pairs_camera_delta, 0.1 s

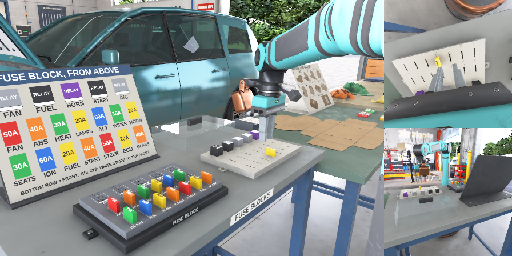R 216 23 881, -2 96 28, -68 19 -71, 24. Camera 354, 1 -96 -28

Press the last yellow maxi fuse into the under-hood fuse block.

position x=+23 y=+8 z=+21 rotation rx=+0.2 ry=+0.1 rz=-0.4
